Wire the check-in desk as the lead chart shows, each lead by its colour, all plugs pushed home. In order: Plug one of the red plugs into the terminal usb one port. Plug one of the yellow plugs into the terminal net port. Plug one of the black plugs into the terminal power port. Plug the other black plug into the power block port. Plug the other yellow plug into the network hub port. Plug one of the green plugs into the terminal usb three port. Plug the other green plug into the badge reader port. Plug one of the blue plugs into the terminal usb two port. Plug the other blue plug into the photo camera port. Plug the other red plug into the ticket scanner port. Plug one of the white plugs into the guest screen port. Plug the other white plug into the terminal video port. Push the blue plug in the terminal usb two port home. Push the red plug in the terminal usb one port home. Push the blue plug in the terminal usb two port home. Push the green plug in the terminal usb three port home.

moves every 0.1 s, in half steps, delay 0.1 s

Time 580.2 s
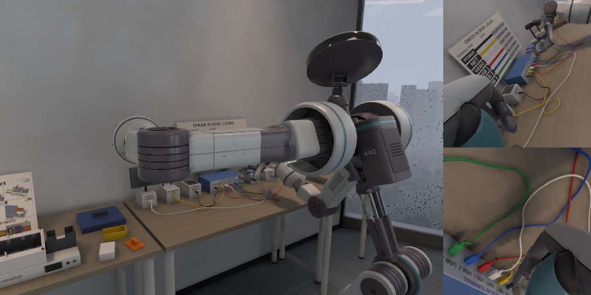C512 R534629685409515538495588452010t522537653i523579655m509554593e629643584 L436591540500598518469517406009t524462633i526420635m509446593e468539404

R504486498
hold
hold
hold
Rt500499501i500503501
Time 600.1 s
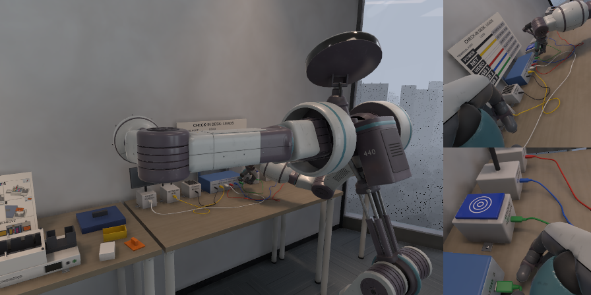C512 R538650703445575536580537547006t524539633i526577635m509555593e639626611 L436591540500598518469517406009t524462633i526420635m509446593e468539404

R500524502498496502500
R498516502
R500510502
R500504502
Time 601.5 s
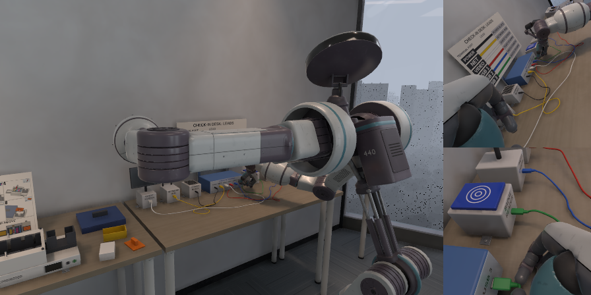C512 R538655703443575533579539548000t524543634i527570636m509555593e641627610 L436591540500598518469517406009t524462633i526420635m509446593e468539404

Rt500505499
Rt500506499
Rt501506499
hold
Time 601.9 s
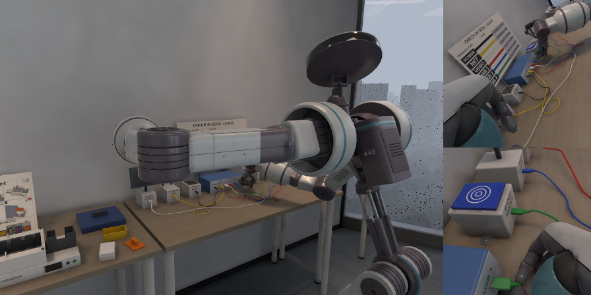C512 R538655703443575533578539548000t523546634i527572636m509555593e641627610 L436591540500598518469517406009t524462633i526420635m509446593e468539404

Rt501501499
Rt501503498i500496499m500500499
Rt501504497i500495498m500499496
Rt501504498i500496499
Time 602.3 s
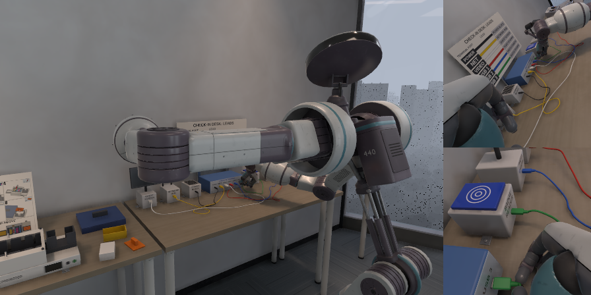C512 R538655703443575533579539548000t523547634i527571635m509554591e641627610 L436591540500598518469517406009t524462633i526420635m509446593e468539404

Rm500500496
Rm500500496
Rm500500496
Rm500500496
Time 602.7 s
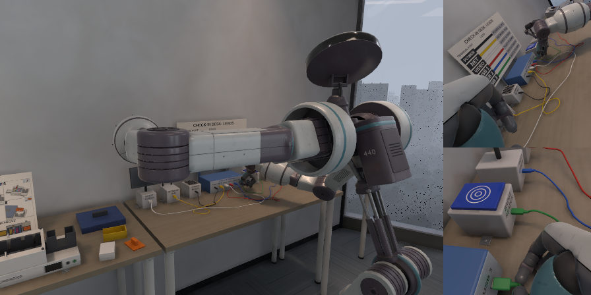C512 R538655703443575533579539548000t523547634i527571635m509554587e641627610 L436591540500598518469517406009t524462633i526420635m509446593e468539404

hold
Rm500501498
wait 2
Rt502506497i501496498
R498498500t502509495i501493496m500500499
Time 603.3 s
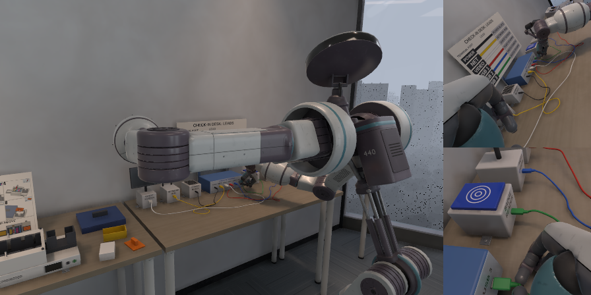C512 R538655703443575533579539548000t523547634i527570635m509555583e641627610 L436591540500598518469517406009t524462633i526420635m509446593e468539404

R498496500t502510495i502492496m500500498
R498496500m500501497
R496496500
R496496502m500501498
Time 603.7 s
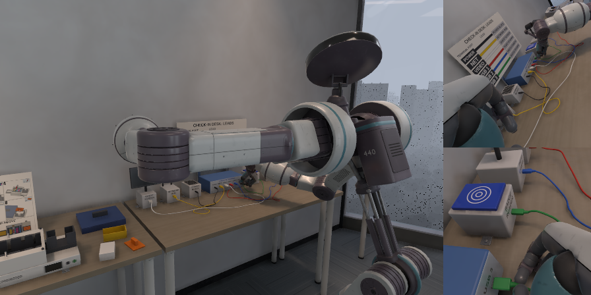C512 R538654703443575533579539548000t523550633i528569634m509556580e640627610 L436591540500598518469517406009t524462633i526420635m509446593e468539404

Rt502510495i501491496
R496500504t503512494i502489495m500500499
R495500506t503514492i502488493
R495500506t504516491i502486492
